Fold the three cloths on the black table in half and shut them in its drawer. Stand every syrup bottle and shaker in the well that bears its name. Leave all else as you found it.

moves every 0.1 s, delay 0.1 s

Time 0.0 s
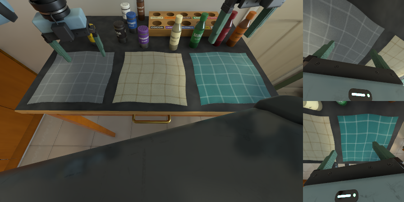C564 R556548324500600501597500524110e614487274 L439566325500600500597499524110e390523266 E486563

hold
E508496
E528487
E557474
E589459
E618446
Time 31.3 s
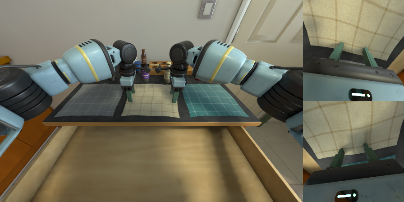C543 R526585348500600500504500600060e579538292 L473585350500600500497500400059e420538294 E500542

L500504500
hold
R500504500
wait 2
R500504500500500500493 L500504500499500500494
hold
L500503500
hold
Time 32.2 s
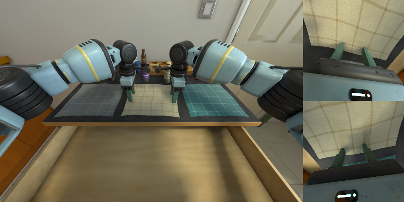C543 R526585348500600501503499600053e579538292 L473585350500600500497500400053e421538294 E500542

R501504501499500500493 L500504500500500500493
hold
R500504500500500500494 L500504500499500500494
hold
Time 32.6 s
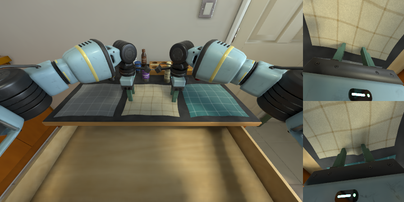C543 R526585348500600500503500600041e579538292 L473585350500600501497501400042e420538294 E500542

R500504500499500500493 L500504500500501500493
hold
R500504500500500499494 L500504500499500500494
hold
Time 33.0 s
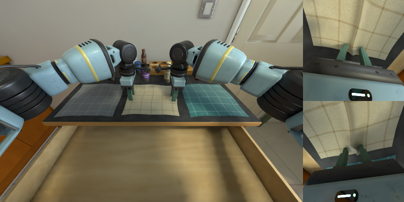C543 R526585348500600500504500600030e579538292 L473585350500600501496501400030e420538294 E500542

R500504500499500500493 L500504500500500500493
hold
R501504500500500500494 L499504500499500500493
hold
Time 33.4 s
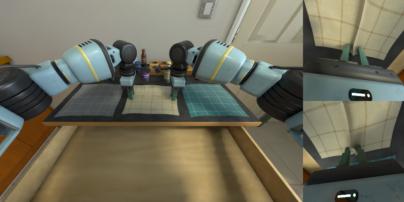C543 R526585348500600500504500600018e579538292 L473585350500600501496501400017e420538294 E500542

R501504500499500500493 L499504501500500500494
hold
R500504500500500500496 L500504500499500501496
hold
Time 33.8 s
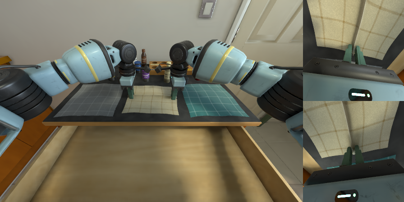C543 R526585348500600500503500600006e579538292 L473585350500600501496501400006e420538294 E500542

L500504500500500500495
R501504500499500499495
hold
hold
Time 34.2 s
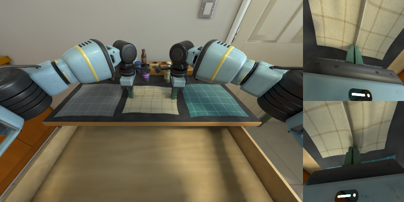C543 R526585348500600500503500600002e579538292 L473585350500600501496501400002e420538294 E500542

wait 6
R501501500 L500500500
R501497500 L500496500
R501490501 L500490501
R500484500 L500483500
R500482500 L499481500
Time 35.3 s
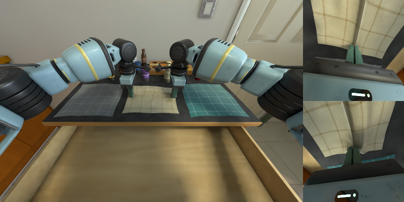C543 R526584348500600500503500600002e578537292 L473583350500600500496500400002e421537293 E500542

R500482500 L499482500
R500482500 L500482500
R501482500 L500482500
R501481500 L500482500
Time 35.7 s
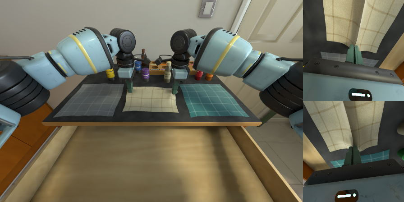C543 R526576348500600500503500600002e577534292 L473575350500600500496500400002e422533293 E500542

R500482500 L500482500499500500500
R500482500 L500482501
R500482501 L499482501
R500482501 L500482500
